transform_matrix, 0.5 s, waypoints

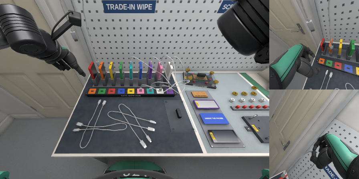R 535 204 512, 43 37 -82, 62 53 57, 0, tips 17 38 107, 20 52 108, 6 45 64, -10 42 58, -22 41 52. L 447 224 241, 19 -22 -96, -76 -65 0, 26, tips 15 -18 124, 15 -76 125, 7 -44 74, -10 -40 66, -21 -39 59. Base. Head 0 43. Camera 118 0 488, 67 0 -74, 0 -100 0
right matrix: -0.651 0.624 0.433 0.535 0.759 0.532 0.375 0.204 0.003 0.573 -0.820 0.512; gripper: 0.000; thumb: 0.017 0.038 0.107; index: 0.020 0.052 0.108; middle: 0.006 0.045 0.064; ring: -0.010 0.042 0.058; little: -0.022 0.041 0.052
left matrix: 0.618 -0.764 0.186 0.447 -0.733 -0.645 -0.216 0.224 0.285 -0.002 -0.959 0.241; gripper: 0.026; thumb: 0.015 -0.018 0.124; index: 0.015 -0.076 0.125; middle: 0.007 -0.044 0.074; ring: -0.010 -0.040 0.066; little: -0.021 -0.039 0.059
base: 0.000 0.000 0.000
head: -0.001 0.756

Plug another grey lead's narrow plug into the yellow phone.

right thumb: 0.018 0.042 0.105; index: 0.020 0.049 0.106; ring: -0.011 0.042 0.057; little: -0.021 0.041 0.053
left matrix: 0.647 -0.723 0.242 0.502 -0.708 -0.688 -0.159 0.200 0.282 -0.068 -0.957 0.236; thumb: 0.015 -0.019 0.124; index: 0.015 -0.075 0.125; little: -0.022 -0.039 0.059
